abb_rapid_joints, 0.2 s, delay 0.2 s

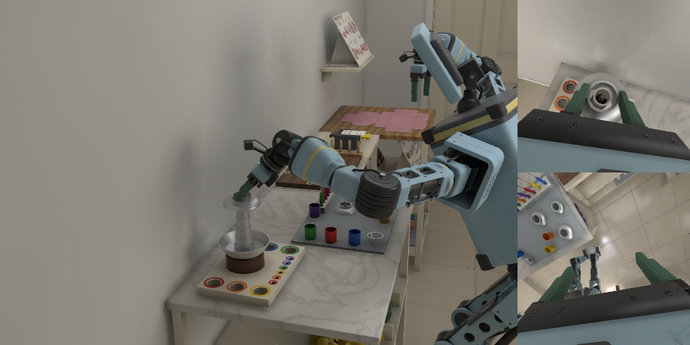R joints 160 58 -91 107 -56 115 -123, 387 -302 1196, 0 1 -100, 0 -100 -1, 110. L joints 134 79 -93 97 66 -68 42, 585 560 1061, 64 25 -72, 37 -93 0, 53. Torso joints 391. Base. Camera -383 1779 1676, 56 -76 -34, -81 -58 -4
T_ROB_R: MoveAbsJ [160.0,57.6,-90.7,107.0,-55.8,115.0,-122.9], vmax, fine, tool0;
T_ROB_R: g_MoveTo 110.0;
T_ROB_L: MoveAbsJ [133.8,78.8,-93.1,96.6,66.3,-68.3,42.2], vmax, fine, tool0;
T_ROB_L: g_MoveTo 53.0;
Set_torso [391.4];
Set_base [0.0,0.0,0.0];

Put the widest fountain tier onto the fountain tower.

T_ROB_L: MoveAbsJ [129.9,80.2,-99.5,98.2,62.2,-59.8,47.2], vmax, fine, tool0;
T_ROB_L: g_MoveTo 47.2;
